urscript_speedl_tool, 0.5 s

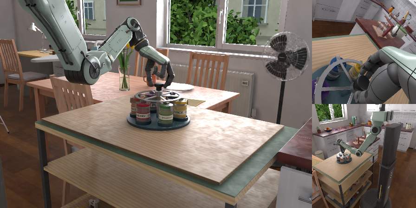R 15 278 1311, 0 100 -1, 98 0 -22, 43, tips 18 25 149, 31 87 150, 8 87 150, -13 51 70. Base. Camera 457, 0 27 96, 100 -1 0

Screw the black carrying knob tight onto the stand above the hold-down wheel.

speedl(in_tool([0.000, 0.000, -0.001, 0.00, 0.01, -1.50]), a=5)
rq_move(158)
set_thumb([0.000, 0.000, 0.000])
set_index([0.000, 0.000, 0.000])
set_middle([0.000, 0.000, 0.000])
set_ring([0.000, -0.001, 0.010])
set_base([0.000, 0.000, 0.000])
